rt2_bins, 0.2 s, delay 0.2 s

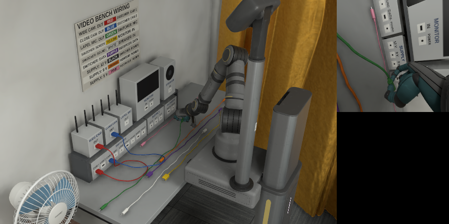R 420 -223 66, 14 -50 -85, 99 14 8, 2, tips 15 29 90, 19 48 92, 5 37 53. Base. Camera -454 1285 1174, 46 -72 -52, -84 -54 0

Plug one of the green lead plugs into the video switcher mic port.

0 137 155 139 129 128 157 255 128 128 128 128 128 128 128 128 128 128 128 128
